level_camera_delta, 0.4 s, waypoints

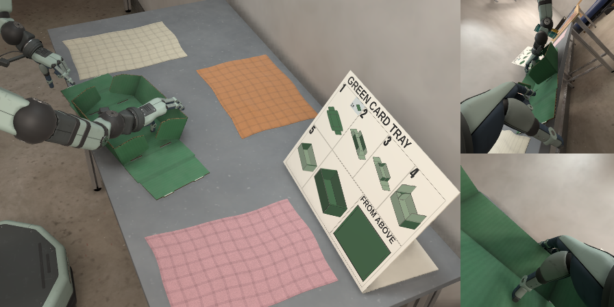R -164 944 1165, 35 81 48, 67 -57 48, 81, tips 13 -9 102, 18 91 104, 4 90 106, -10 91 102. L -490 953 1325, 37 91 -18, -81 41 42, 60, tips 13 10 103, 13 -89 104, 5 -37 63, -9 -34 59. Base. Camera 982, 1 68 73, 100 -2 0

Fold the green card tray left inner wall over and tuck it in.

R496513498498500500500t501496499i500496501m500500500r500500500 L501501500500500500489t500492500i500510499m500500500r500500496 B500500500
